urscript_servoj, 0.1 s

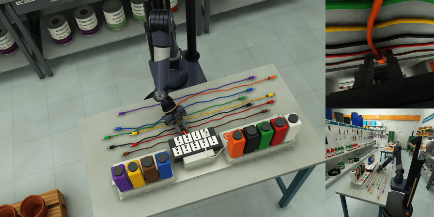R joints 26 21 123 85 32 57, 452 -59 16, 65 27 -71, -39 92 0, 24. Torso joints 378. Base. Camera 1222 -237 1443, -55 7 -83, 27 96 -10
servoj([0.4492, 0.3608, 2.1498, 1.4834, 0.5515, 0.9931])
rq_move(200)
set_torso([0.378])
set_base([0.000, 0.000, 0.0000])

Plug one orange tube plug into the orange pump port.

servoj([0.4545, 0.3628, 2.1488, 1.4761, 0.5603, 1.0006])
rq_move(255)
set_base([0.000, 0.000, 0.0001])
